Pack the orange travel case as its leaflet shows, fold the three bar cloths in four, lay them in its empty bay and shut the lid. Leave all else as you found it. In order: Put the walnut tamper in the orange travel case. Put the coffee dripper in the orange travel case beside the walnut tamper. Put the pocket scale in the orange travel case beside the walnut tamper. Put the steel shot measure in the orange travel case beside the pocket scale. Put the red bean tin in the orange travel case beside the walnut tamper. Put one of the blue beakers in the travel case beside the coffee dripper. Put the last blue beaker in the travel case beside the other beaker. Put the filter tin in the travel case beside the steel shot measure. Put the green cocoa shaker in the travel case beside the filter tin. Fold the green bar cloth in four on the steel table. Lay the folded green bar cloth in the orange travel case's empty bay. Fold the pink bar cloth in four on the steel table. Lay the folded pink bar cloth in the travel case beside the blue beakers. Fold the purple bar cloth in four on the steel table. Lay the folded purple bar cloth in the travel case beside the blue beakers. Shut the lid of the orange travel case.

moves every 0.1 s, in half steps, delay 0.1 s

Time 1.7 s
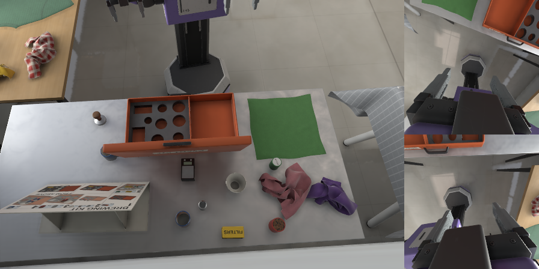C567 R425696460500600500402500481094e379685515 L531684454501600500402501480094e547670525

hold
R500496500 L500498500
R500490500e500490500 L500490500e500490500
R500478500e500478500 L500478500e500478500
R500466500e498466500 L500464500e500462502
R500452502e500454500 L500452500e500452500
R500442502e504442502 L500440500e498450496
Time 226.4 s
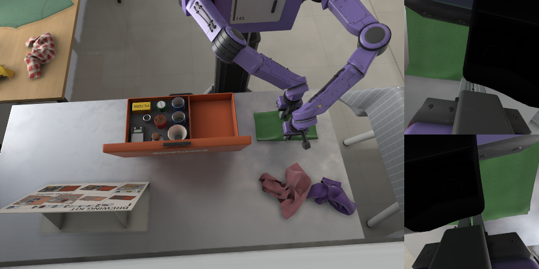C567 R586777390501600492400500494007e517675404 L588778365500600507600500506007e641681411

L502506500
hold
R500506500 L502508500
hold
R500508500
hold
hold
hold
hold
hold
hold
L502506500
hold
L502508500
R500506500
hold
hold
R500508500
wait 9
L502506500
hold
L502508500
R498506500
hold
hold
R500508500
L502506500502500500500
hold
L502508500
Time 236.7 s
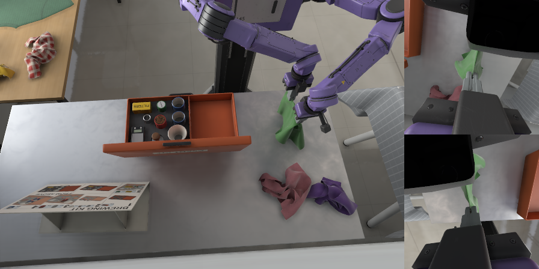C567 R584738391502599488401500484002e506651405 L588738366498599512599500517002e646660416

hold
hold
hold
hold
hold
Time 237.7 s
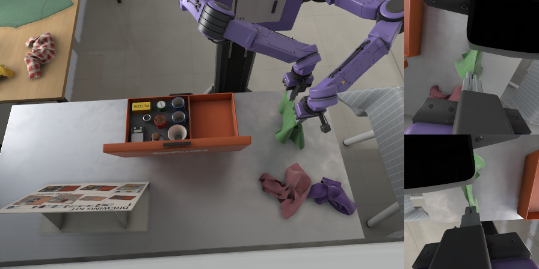C567 R584738391502599488401500484002e506651405 L588738366498599512599500517002e646660416

R500506506 L500504506
R501512514e502506498 L499510512
R502520522e506508498 L500520522
R502528532e510510499 L502528530
R503538540e514508501 L503538540
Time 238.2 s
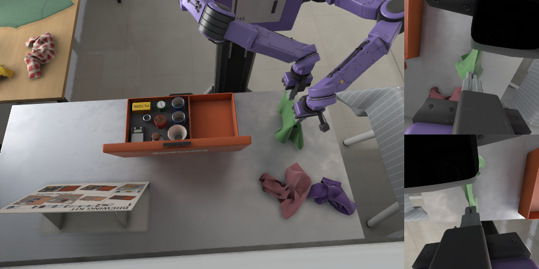C567 R584741394502599488401500484002e507652405 L588741369498599512599500517002e648660417

R502546546e518510501 L502546546
R502552550e522514502 L502552550
R500556550e524516502 L502556550
R500558550e526520502 L500558548498500500500
R500560546502500500500e528524502 L501558544
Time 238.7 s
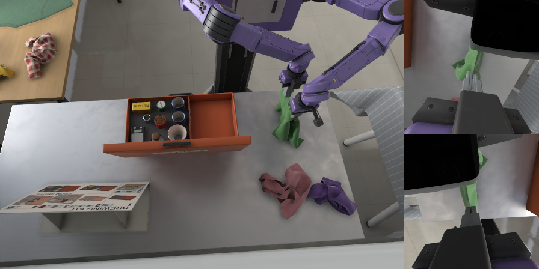C567 R584751403502599488401500484002e511654406 L588751379498599512599500517002e651664419

R501560544e528526502 L501560542
R503560544e528530502 L501562542498500500500
R501556538502500500500e518536497 L501556538
R501548534e511544493 L502548532
R500538526e501544490 L500536524
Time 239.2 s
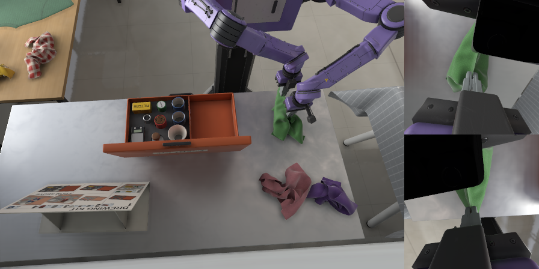C567 R585763412502599489401500484002e516661406 L588763387498599510599500516002e653668419

R500528520e501538492 L499528518
hold
L500508506
R500502502
hold
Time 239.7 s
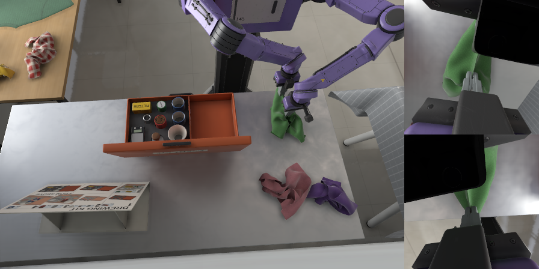C567 R585767414502599490401500484002e516665405 L588767389498599510599500516002e653670419

hold
hold
hold
R500500500500500500524
hold
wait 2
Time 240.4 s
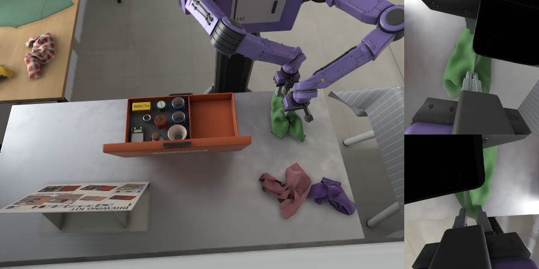C567 R585767414502599490401500484026e516666405 L588767389498599510599500516002e653670419

R496496500500500500506
R492492499
R486484499502500500503
R478476498
R466468493504500500500
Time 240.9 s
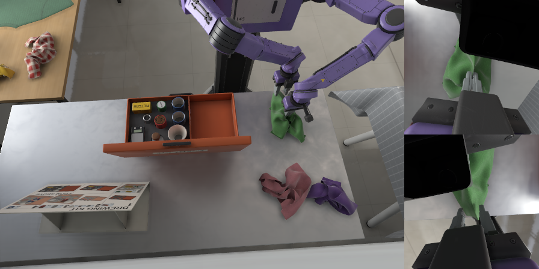C567 R583765414502600490401500484035e514664404 L588767389498599510599500516002e653670419

R455464487504498500500e449474488
R442464477506494500500e431476485 L500500502498500500500
R428468468506490502500e419482484 L500500506
R419474458508488503503e405492483 L499500512496500500500
R416480445508484503500 L500498520
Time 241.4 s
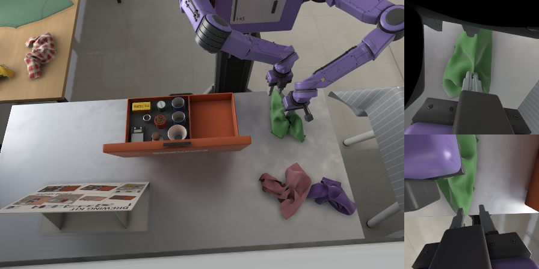C567 R571758409501600494402500480038e500659401 L588767390498600509599500517002e653670419

R419488436510484503500 L500500528496500500500
R430494424508484503500 L499500534494498500500
R448500414506486502500e438520495 L499502540494496500500
R467502405504488502500e460528495 L501502542494494500500
R485506403502490502500e485536493 L501502544496492498500
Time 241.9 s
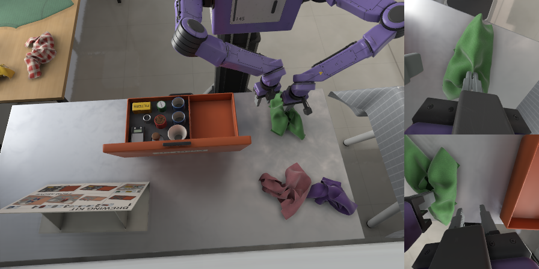C567 R558757393501600499405500469038e484662399 L588767397499600505598500518002e656668421

R499508408502492502500 L501502544496490498500
R506508422500494500500 L501502544496490498500
R507506438500496500500 L501504544496488500500e509502509
R505504458 L499504542496488500500e508504507
R504502478 L499504538496488500500e510504507
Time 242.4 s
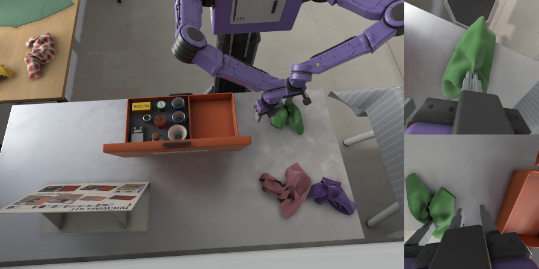C567 R559758378500600500406500465038e485667398 L588768406500600502597500525002e657668423

L500502530496490500500
L498502524
L499500516498496500500
hold
hold
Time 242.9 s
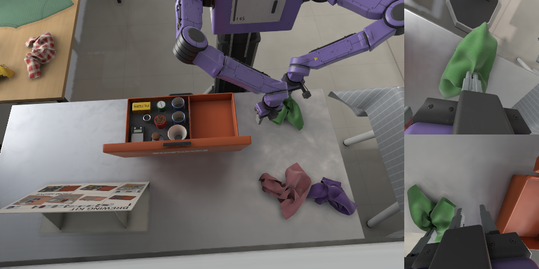C567 R559758377500600500406500465038e486668398 L588768410500600500595500530002e658668423

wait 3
R498500500498498500500 L506492498
R498498502498494498500 L512484497
R496498504496492498500 L522470496
R495496508496488498503 L531456492
R493496510494486496500 L537442487
